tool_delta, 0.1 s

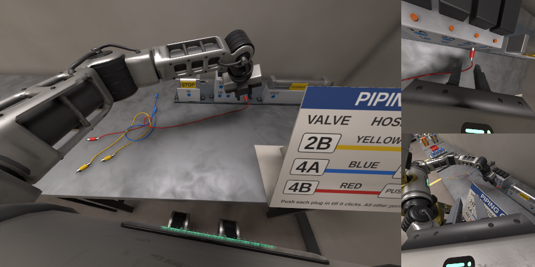R 362 0 92, -78 47 42, 47 0 88, 28. L 162 320 416, 35 88 31, 93 -34 -11, 28. Base. Head 8 53. Camera 402, 0 80 60, 100 0 0

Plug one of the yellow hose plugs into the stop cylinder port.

R500500500 L489482487496495517500
